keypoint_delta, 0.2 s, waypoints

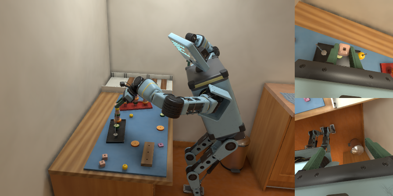R 361 566 1831, 0 100 0, 9 0 100, 110. L -173 667 1234, -71 71 -1, -2 -1 100, 28. Base. Camera 1761, 1 45 89, 100 -2 0

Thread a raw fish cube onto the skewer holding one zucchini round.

R500500500 L491511500500499497500499506 B500500500
